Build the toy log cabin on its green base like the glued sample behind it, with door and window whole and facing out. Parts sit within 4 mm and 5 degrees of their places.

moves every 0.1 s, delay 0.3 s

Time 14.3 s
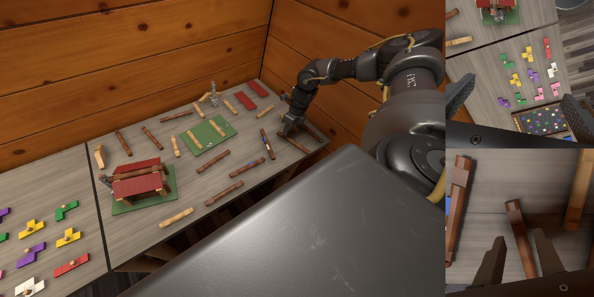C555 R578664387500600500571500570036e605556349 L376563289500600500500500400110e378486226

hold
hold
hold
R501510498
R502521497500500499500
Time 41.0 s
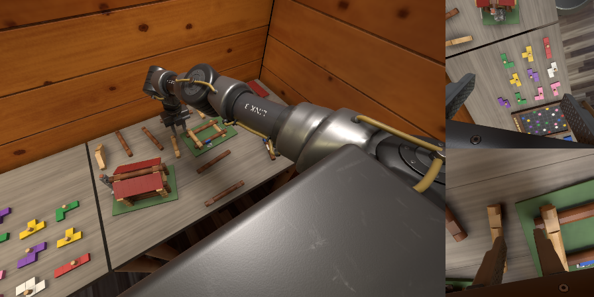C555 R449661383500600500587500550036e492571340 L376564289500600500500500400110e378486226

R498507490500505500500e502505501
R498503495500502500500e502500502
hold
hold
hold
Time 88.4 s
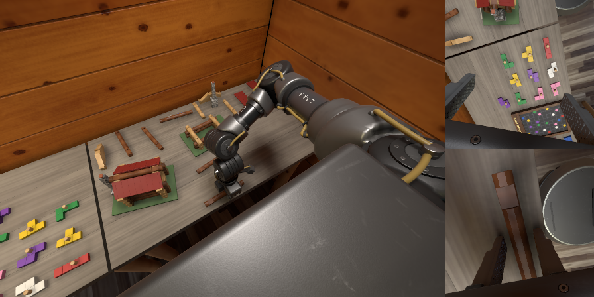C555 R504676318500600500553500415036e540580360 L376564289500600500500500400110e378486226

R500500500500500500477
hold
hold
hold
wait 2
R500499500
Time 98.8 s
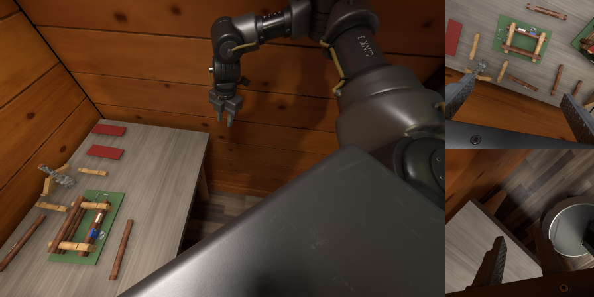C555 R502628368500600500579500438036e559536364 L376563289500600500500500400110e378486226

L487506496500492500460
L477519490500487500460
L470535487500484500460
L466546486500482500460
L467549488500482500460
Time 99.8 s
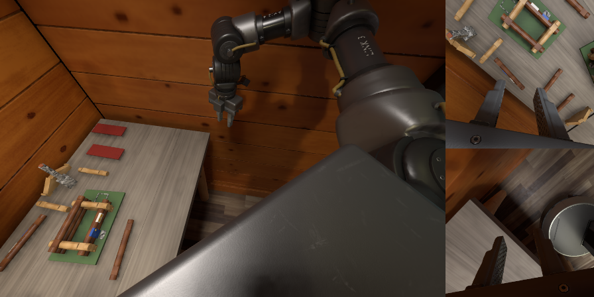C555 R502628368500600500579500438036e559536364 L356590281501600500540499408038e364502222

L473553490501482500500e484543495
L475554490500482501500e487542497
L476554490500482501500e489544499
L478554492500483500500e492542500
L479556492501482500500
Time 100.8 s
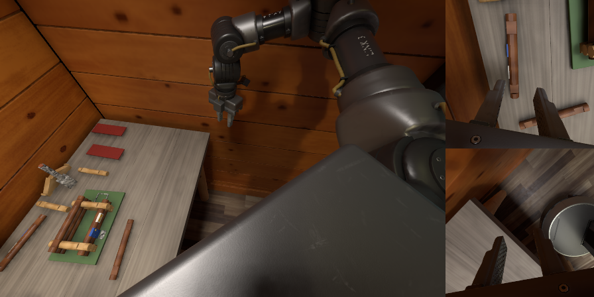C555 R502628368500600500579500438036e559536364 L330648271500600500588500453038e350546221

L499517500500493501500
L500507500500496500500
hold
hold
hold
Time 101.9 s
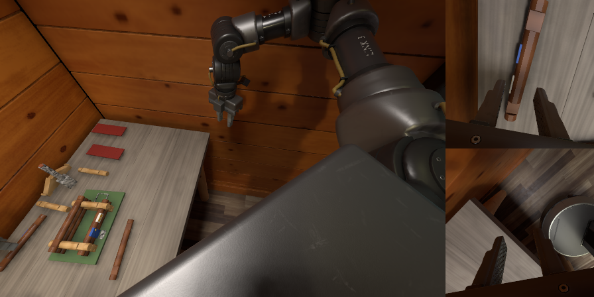C555 R502628368500600500579500438036e559536364 L327668270500600500596500473038e351561226

L500509500
L500504500
L500501500
hold
hold
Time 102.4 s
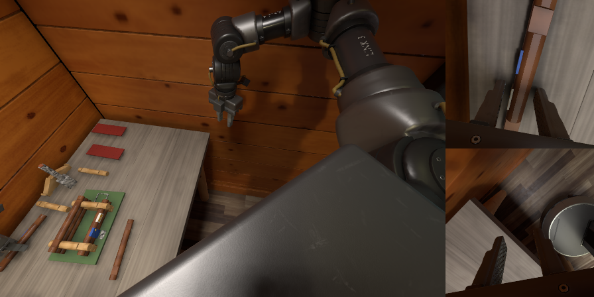C555 R502628368500600500579500438036e559536364 L327676270500600501596501473038e353567228

L500500500500500500476
hold
hold
hold
hold
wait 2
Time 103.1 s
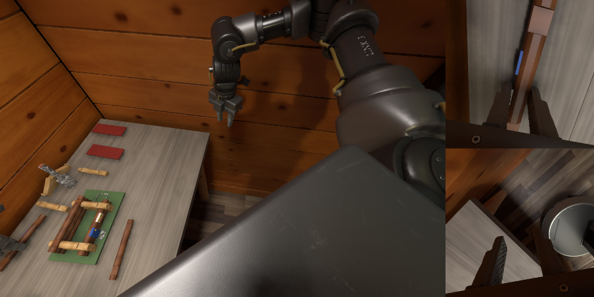C555 R502628368500600500579500438036e559536364 L327676270500600501596501473021e353568228

hold
L500498500
L500495500
L501489500
L501483500
L503480500500497500500
L506479501500491500500
L510480502500483500500
L513482504500475499500
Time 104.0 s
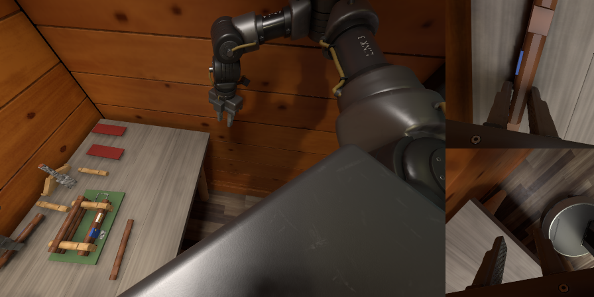C555 R502628368500600500579500438036e559536364 L327672270499600501596501473021e352565227

L515485504499471499500
L517486505499470500500
L519488506500470500500
L520490506500469500500e500495498
L520492505500470500500
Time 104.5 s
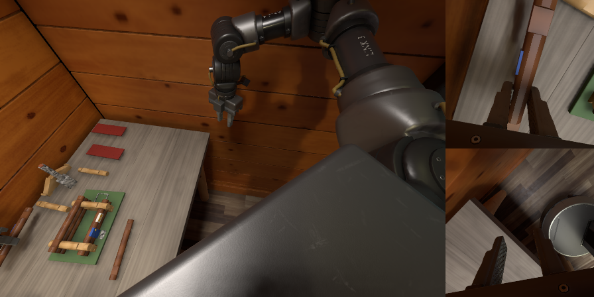C555 R502628368500600500579500438036e559536364 L333662272500600500600500508021e350560223

L521492506500470500500
L521493506500469499500
L521494506500469499500
L521495506500470500500
L522496506500470500500
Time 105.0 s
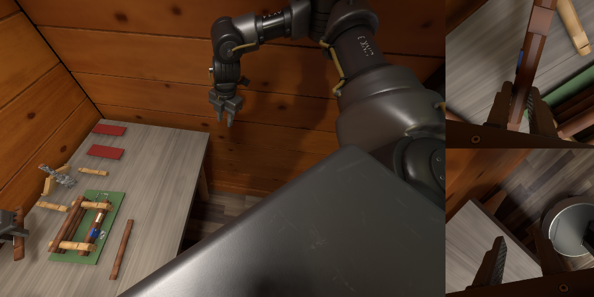C555 R502628368500600500579500438036e559536364 L343657275499600500581501559021e350559222

L522496506500469500500
L522497506500469500500
L522498506500469500500e502501508
L522498506500469499500e502494510
L522497506500470499500e502494510
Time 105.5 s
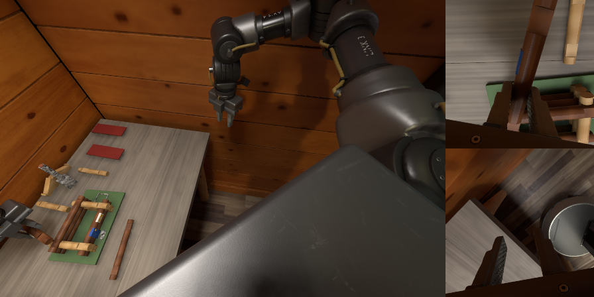C555 R502628368500600500579500438036e559536364 L354654278500600500536500593021e351561223

L522498506500470500500e503499511
L523499506500469500500e504499514
L522499507500469500500e504498513
L521500507500469500500e504501512
L522500506500469500500e504499512
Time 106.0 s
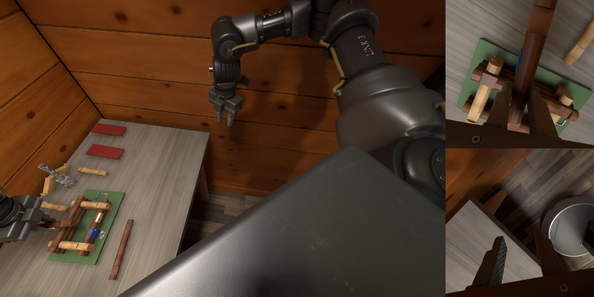C555 R502628368500600500579500438036e559536364 L366653281500600500481500598021e352560228

L522501506500470499500e505498514
L522501506500470499500e505499513
L522502506500469500500
L521503506500469500500e507502516
L520504506500470500500e507499516
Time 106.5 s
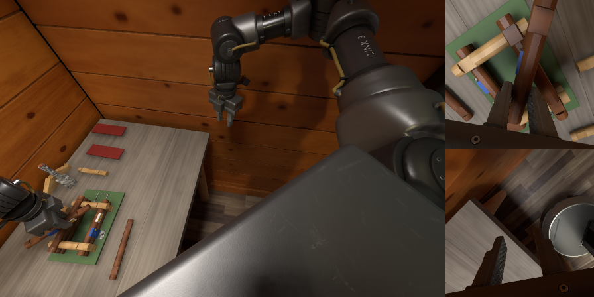C555 R502628368500600500579500438036e559536364 L378653285500600500431500573021e354559235

L516504505500471500500e506500513
L512504503500476500500
L507504501500484500500
L504503500500491500500
hold
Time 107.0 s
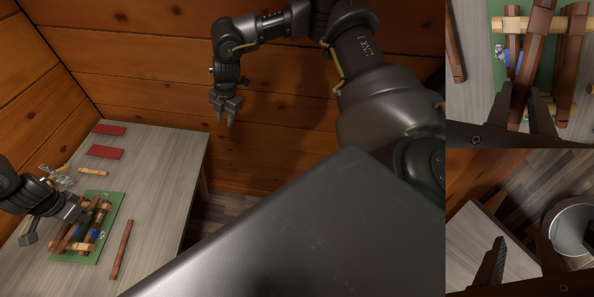C555 R502628368500600500579500438036e559536364 L388655288500600500403500525021e357560243

L500500500500499500500
hold
hold
L500508501
L500515501501499500500
L500515501
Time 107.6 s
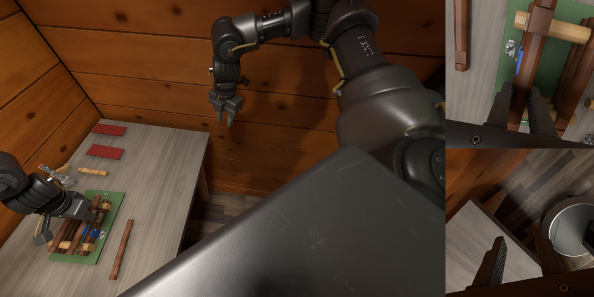C555 R502628368500600500579500438036e559536364 L390656288500600500400500509021e358562244

L500509500
L501505500
L501504500
L500503500
L500503500
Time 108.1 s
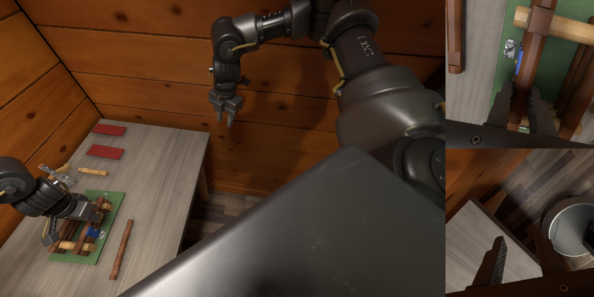C555 R502628368500600500579500438036e559536364 L390661289500600500400500508021e359565244

hold
hold
hold
L500500500500500500515
hold
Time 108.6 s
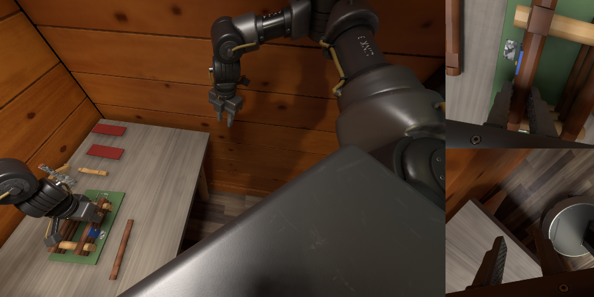C555 R502628368500600500579500438036e559536364 L390663289500600500400500508021e359566244

hold
hold
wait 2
L500498499
L500493499
L498487501
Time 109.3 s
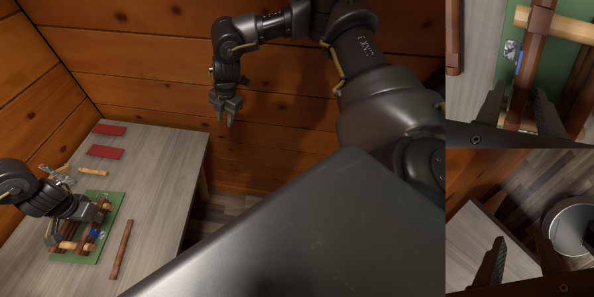C555 R502628368500600500579500438036e559536364 L390663289500600500400500508036e359566244

L494481502
L487481503500503500500
L478486506500509500500
L471493508500517500500
L469497508500523500500
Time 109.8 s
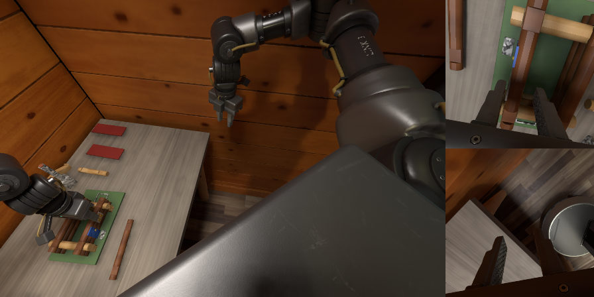C555 R502628368500600500579500438036e559536364 L389657289500600500400500509036e358563244

L469499508500527500500e499489500
L469499509500530500500
L470500509500530500500
L470502508500530501500
L470503508500529501500
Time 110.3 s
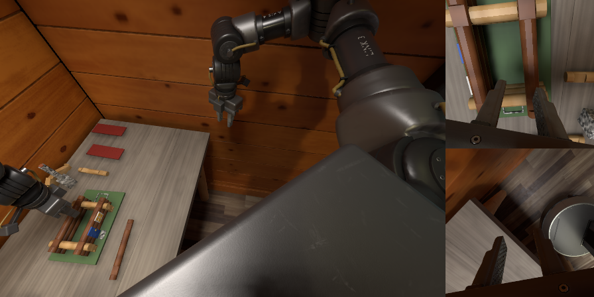C555 R502628368500600500579500438036e559537364 L373654293501600500411501545036e357558241

L470503508500529500500
L470504509500529500500
L470506508500529501500
L471508508501530501500
L472511507501530500500
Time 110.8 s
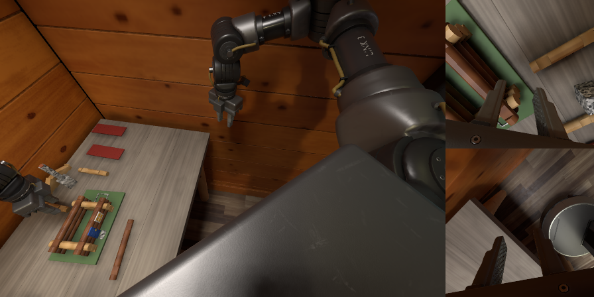C555 R502628368500600500579500438036e559537364 L357656298501600500447501585036e358556245

L476513506500529500500
L481515505500528501500e509516514
L489513504500523501500e507517509
L495510501500515500500
L497505500501509500500
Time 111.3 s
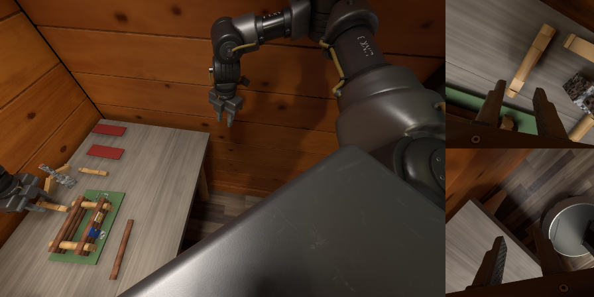C555 R502628368500600500579500438036e559536364 L343661302501600500498500600036e362558252

L499502500
hold
hold
hold
L499511501499500501500
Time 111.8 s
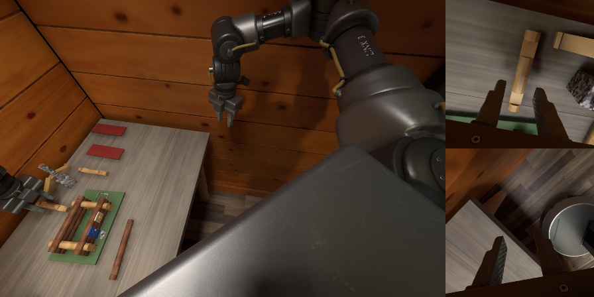C555 R502628368500600500579500438036e559536364 L340665303500600500519500598036e364563254

L499521502
L500524502
L500519501
L500514500
L500509499
L500504499
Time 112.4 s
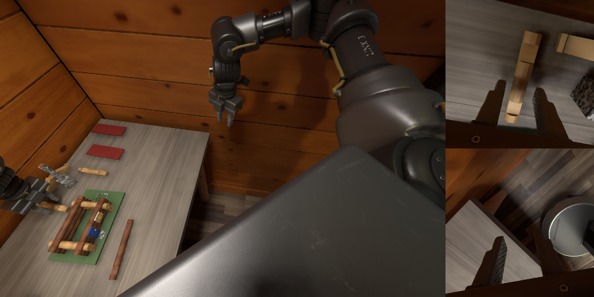C555 R502628368500600500579500438036e559536364 L340671303500600499519501598036e368569257

hold
hold
L500500500500500500477
hold
hold
hold
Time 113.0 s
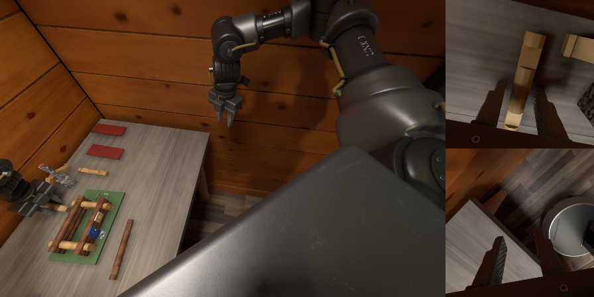C555 R502628368500600500579500438036e559536364 L340676303500600499519501598036e370573258

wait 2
L500500500500500500493
hold
L500499500
L500493500
L501484499
L505471496e484477483
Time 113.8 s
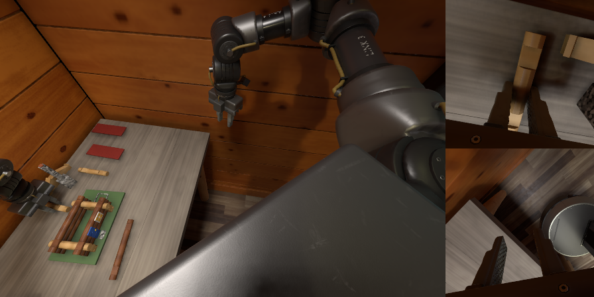C555 R502628368500600500579500438036e559536364 L340676303500600499519501598020e370573259

L510461492500499500500
L518460484500498499500
L526465476500498499500
L533473471500498499500
L537480469500498499500
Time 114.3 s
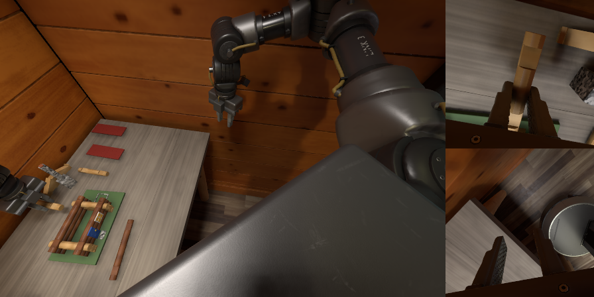C555 R502628368500600500579500438036e559536364 L343663301499600500518500598020e363564252

L539487467500497499500
L539492466e490493473
L539497466499497499500
L539500467499497499500
L535504471500498499500
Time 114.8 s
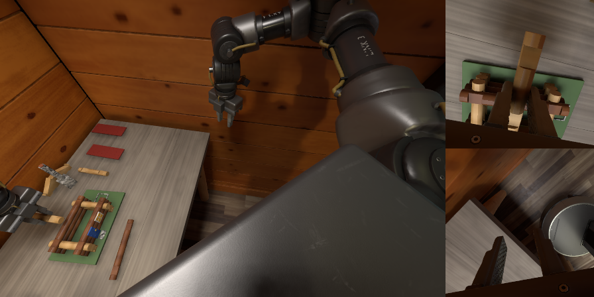C555 R502628368500600500579500438036e559536364 L361651285499600501513499599020e353554233

L527507477500498500500
L518508484
L510506491499499499500
L505504496
hold
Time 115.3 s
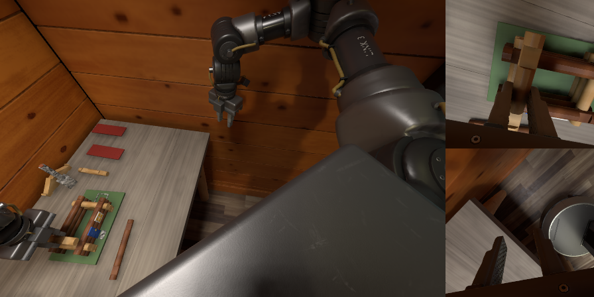C555 R502628368500600500579500438036e559537364 L378652271499600501509499600020e350555224

hold
hold
L500508500500500501500
L500515500
L500514500
L500508500
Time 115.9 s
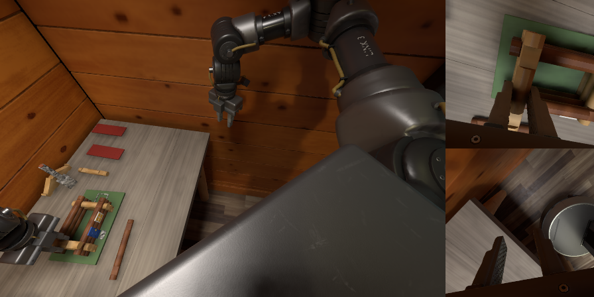C555 R502628368500600500579500438036e559537364 L380654269500600500509500600020e350557224

L500505500
L500504500
L500504500
hold
L500501500
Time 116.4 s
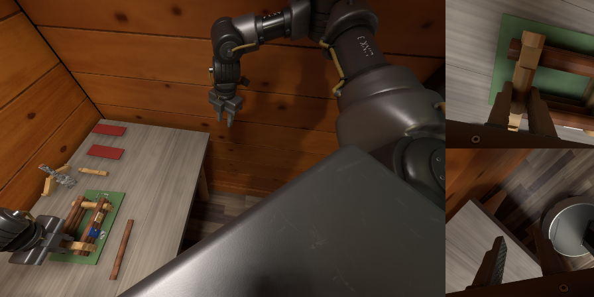C555 R502628368500600500579500438036e559537364 L380660269500600500509500600020e351560225

hold
hold
L500500500501500500516
hold
hold
hold
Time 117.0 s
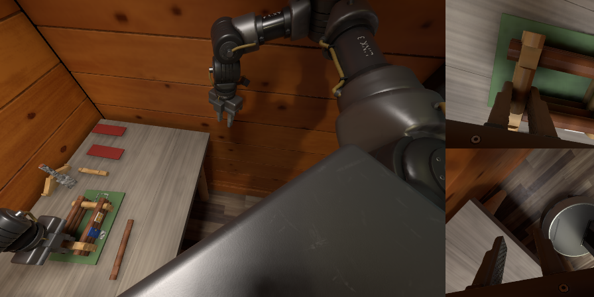C555 R502628368500600500579500438036e559537364 L380661269500600500509500600020e351561225

hold
hold
L500496500e501494504
L500489500e500490502
L500480505
L497472514
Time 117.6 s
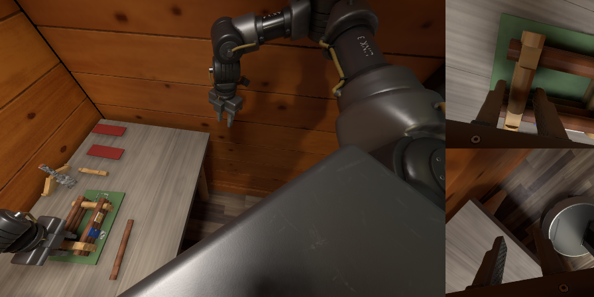C555 R502628368500600500579500438036e559537364 L380661269500600501509499600036e351561225

L494472527499500501500
L491479540499500502500
L490487548500501504500
L488492550501501507500
L488495549501501508500e519493542
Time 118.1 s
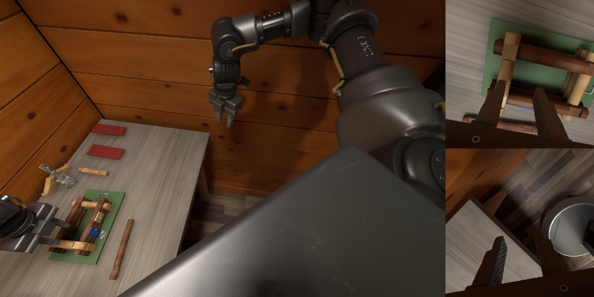C555 R502628369500600500579500438036e559537365 L378649278499600500509500600036e351554229

L487498549501502508500
L487501549501502508500
L487504550501501508500
L488508549501501508500
L488511548502502508500
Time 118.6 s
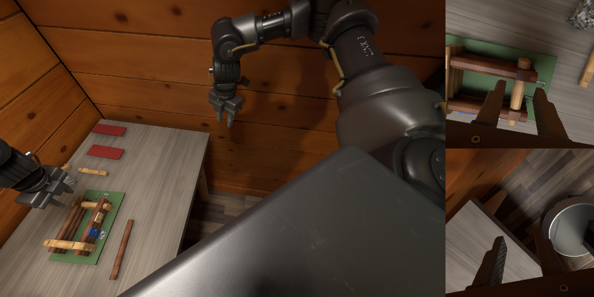C555 R502628368500600500579500438036e559537364 L372646304487599501511500599036e361550250

L488515546502502509500
L488522544502502509500
L490526537502502508500
L492527527502501508500
L494524516501501507500
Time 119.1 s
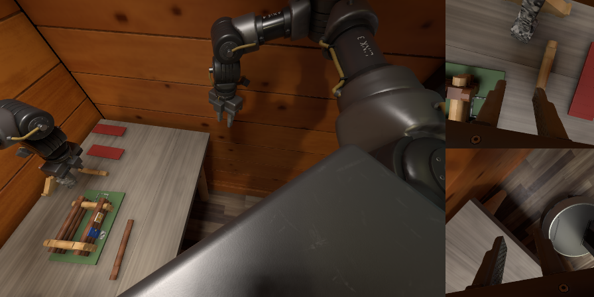C555 R502628368500600500579500438036e559537364 L365652329473596504514500599036e378556271

L497518508501501505500
L498510503
hold
L499501499
hold
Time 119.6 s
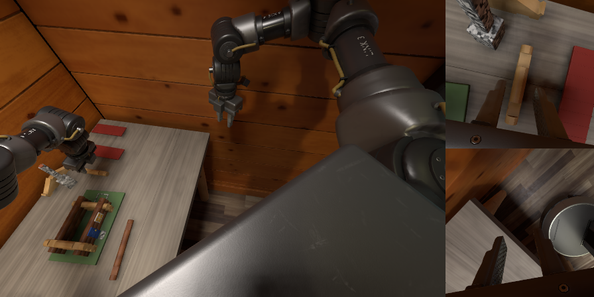C555 R502628368500600500579500438036e558537364 L362663340463593506516500599036e396570282

L500500500
L501503500
L501508501
L500512501
L500513501
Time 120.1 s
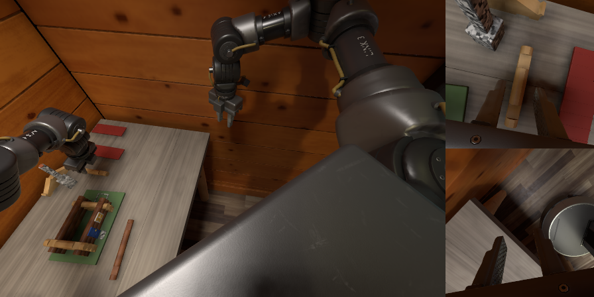C555 R502628368500600500579500438036e559537364 L362664340463593506516500599036e396571282

L501515500
L500516500
L500515500
L500512500
L500507500
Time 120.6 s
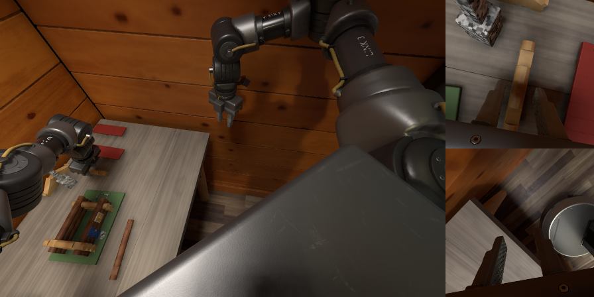C555 R502628368500600500579500438036e559537364 L362671340463593506516500599036e402577283

hold
hold
hold
L500500500500499500477
hold
hold
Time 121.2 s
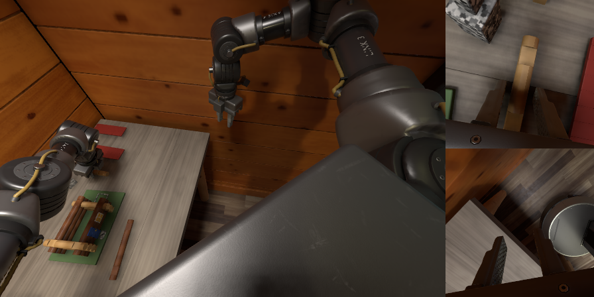C555 R502628368500600500579500438036e559537364 L362675340463593506516500599036e409584284

hold
hold
hold
L500500500500500500504
hold
L500497499
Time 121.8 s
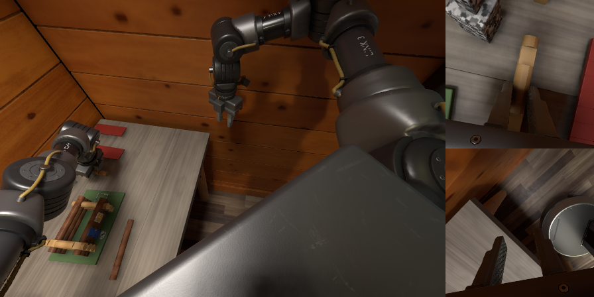C555 R502628368500600500579500438036e559537364 L362675340463593506515499599020e410585284

L500490499
L501481496
L504472492500500500500e453468487
L507466487e455469484
L512467477500499500500
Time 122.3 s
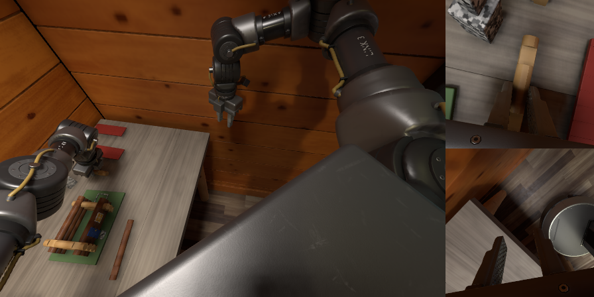C555 R502628368500600500579500438036e558537364 L362673340463593506515500599020e406582284

L517472467500498500500
L521479459499497499500e468479478
L522485456499497499500e476476482
L523491454e484473488
L523495454499498500500e490472493
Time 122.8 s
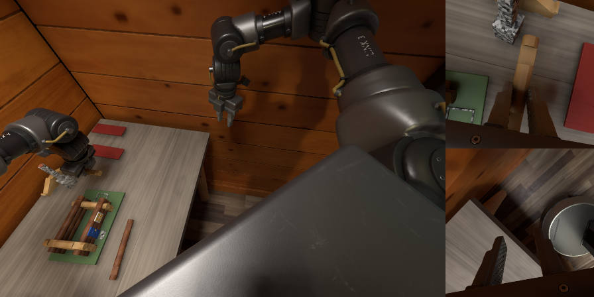C555 R502628368500600500579500438036e559536364 L367657331462592506514499599020e383566274

L521498459498497500500e494482496
L516499466498497499500e496488497
L511500476e499489500
L506502485499498500500e503492503
L503501493
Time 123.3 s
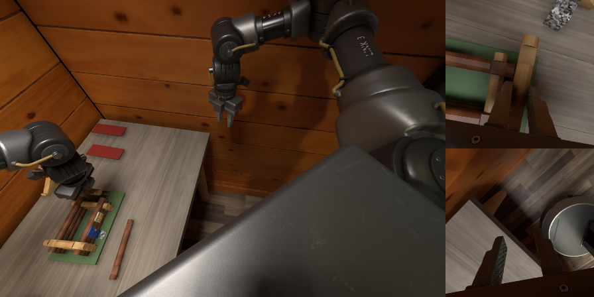C555 R502628368500600500579500438036e558537364 L379652309462592505510499599020e374554267

hold
hold
hold
L499508499500501499500
L499516499
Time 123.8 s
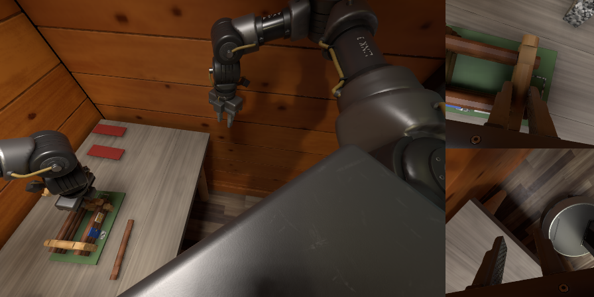C555 R502629368500600500579500438036e558537364 L382653301462592503508500600020e374551268

L500515499
L501509500
L500505500
L500504500
L500503500
